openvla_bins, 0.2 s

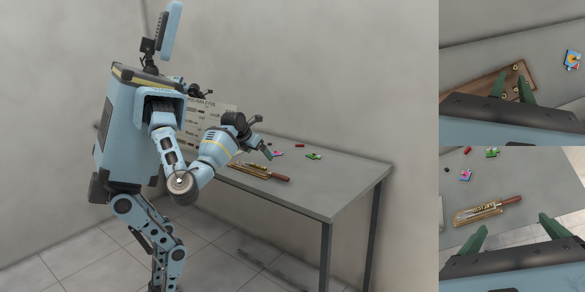R 159 30 1356, 52 57 63, 63 24 -74, 110. L -44 -190 2158, 54 72 43, 28 33 -90, 27. Base. Camera 701, -6 -93 -36

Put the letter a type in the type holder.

128 128 128 128 128 128 255 126 143 143 128 136 133 63 128 128 128
